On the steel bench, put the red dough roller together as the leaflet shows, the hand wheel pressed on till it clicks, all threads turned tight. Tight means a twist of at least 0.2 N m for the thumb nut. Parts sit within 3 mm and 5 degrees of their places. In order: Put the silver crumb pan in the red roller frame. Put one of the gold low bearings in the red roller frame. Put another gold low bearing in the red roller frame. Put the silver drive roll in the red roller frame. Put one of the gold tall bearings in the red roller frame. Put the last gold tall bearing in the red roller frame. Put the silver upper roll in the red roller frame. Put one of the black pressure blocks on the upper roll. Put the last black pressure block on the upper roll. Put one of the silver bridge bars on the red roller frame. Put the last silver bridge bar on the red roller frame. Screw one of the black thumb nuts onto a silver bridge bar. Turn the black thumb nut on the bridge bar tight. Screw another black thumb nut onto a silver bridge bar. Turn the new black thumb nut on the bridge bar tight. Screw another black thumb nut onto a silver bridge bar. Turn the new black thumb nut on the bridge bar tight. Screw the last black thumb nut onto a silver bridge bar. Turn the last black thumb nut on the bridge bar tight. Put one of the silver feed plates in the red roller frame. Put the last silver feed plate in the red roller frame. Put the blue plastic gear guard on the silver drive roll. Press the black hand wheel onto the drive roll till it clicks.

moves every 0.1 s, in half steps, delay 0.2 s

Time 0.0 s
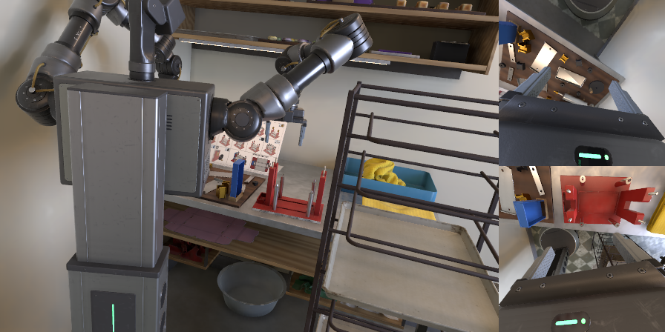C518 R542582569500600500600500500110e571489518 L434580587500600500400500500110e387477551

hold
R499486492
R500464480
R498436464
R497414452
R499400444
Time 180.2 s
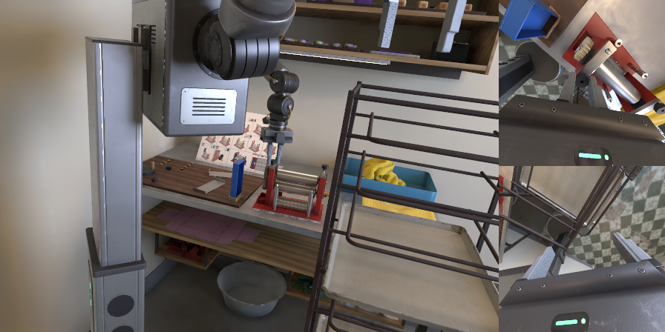C518 R570495409500600500545500411110e525428363 L536604576500600500600500502024e500498610

L500504502500628500500
L502504500502628502500e502508500
L502504500502628500500
L502504500500628500500
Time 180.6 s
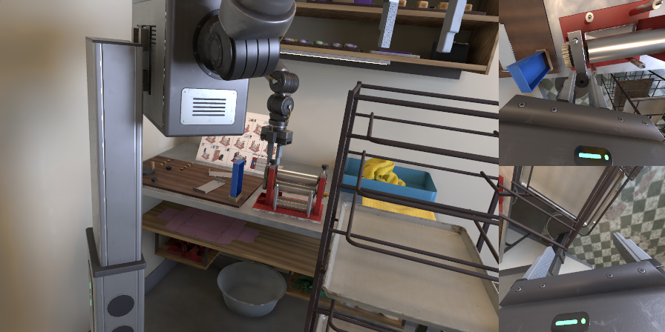C518 R570495409500600500545500411110e525428363 L536604576500600500565500424024e500498610

L502504500500628500500e502500500
L502504500500628500500
L502504500500628500500e500504500
L502504500502628500500e500508500
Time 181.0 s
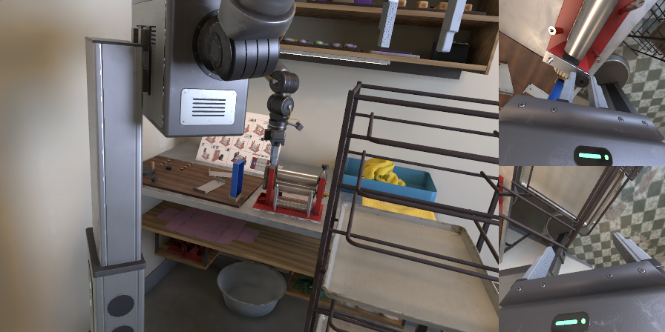C518 R570495409500600500545500411110e525427363 L536604576500600500484500401024e500498610

L502504500502630500500
L502504498500630500500
L500504498500628500500e502506498
L500504498502628500500
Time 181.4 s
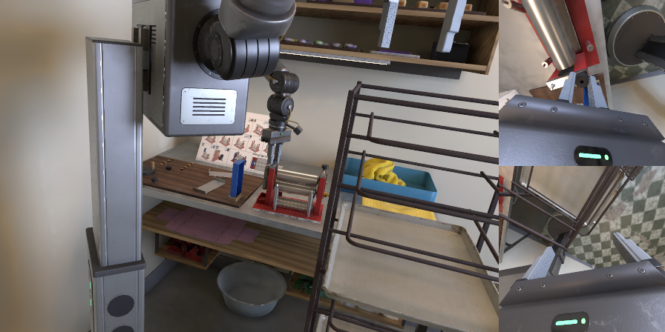C518 R570495409500600500545500411110e525428363 L536604576500600500414500450024e500498609

L500504498500626500500
L500504498500618500500
L500504498500578500500
L500504498500534500500
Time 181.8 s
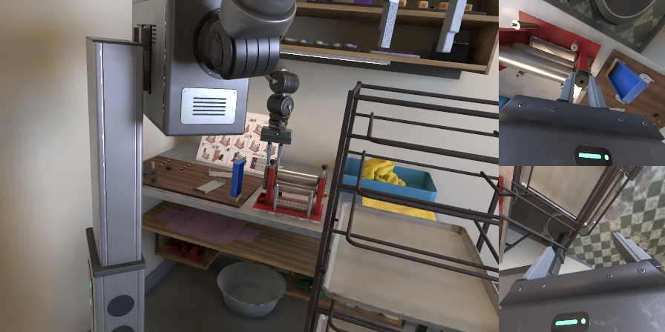C518 R570495409500600500545500411110e525428363 L536604576500600500408500539024e500497609

hold
hold
L500504498500500500510
L500504498500500500509
hold
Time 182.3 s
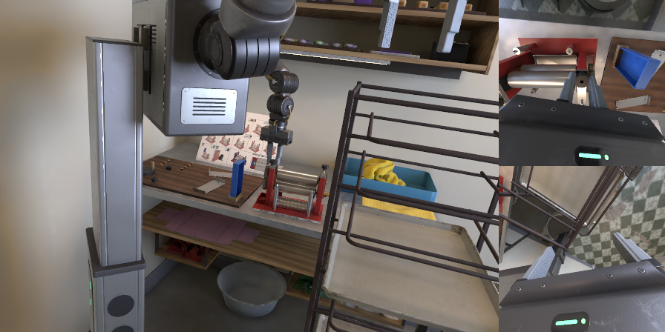C518 R570495409500600500545500411110e525428363 L536604576500600500411500547024e501496609

hold
L500498500500490500500
L500496500500452500500
L500496502500406500500
